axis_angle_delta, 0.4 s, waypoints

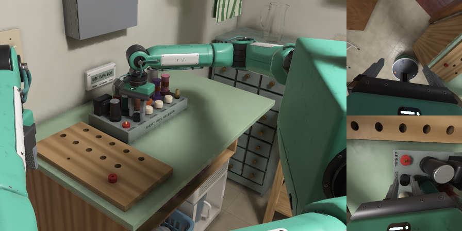R 552 -487 978, 0 1 -100, 96 -27 0, 33. L 623 135 1165, 0 0 -100, 0 -100 0, 110. Base. Camera 310 555 1572, 9 -87 -49, -99 -14 6

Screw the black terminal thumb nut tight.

right position: 0.0 0.0 0.1; rotation: 0.01 -0.01 1.00 48.5
left position: 0.0 0.0 0.0; rotation: -0.42 -0.91 0.02 0.1
base: 0.0 0.0 0.0
